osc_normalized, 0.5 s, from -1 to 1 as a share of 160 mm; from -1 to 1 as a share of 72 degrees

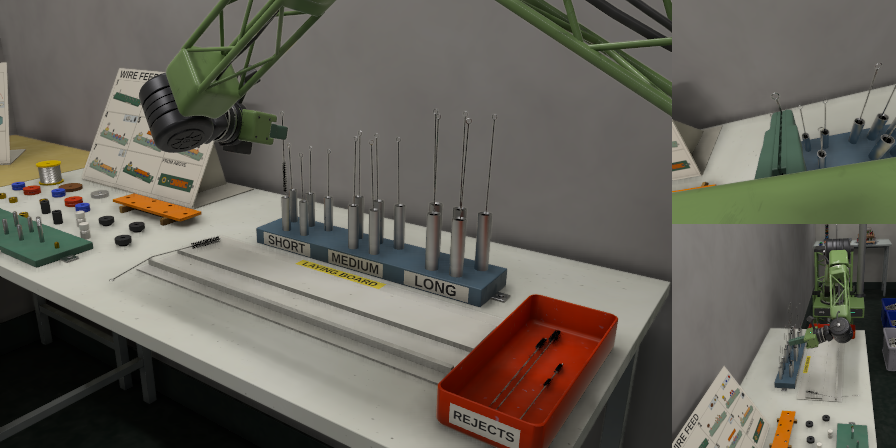R 1035 -135 987, 2 -96 -28, -100 -2 0, 0. Base. Camera 292 669 1206, 58 -74 -33, -79 -62 -1

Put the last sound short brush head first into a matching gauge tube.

[-0.006, -0.001, -0.273, 0.000, 0.000, 0.000, 1.00, 0.000, 0.000, 0.000]
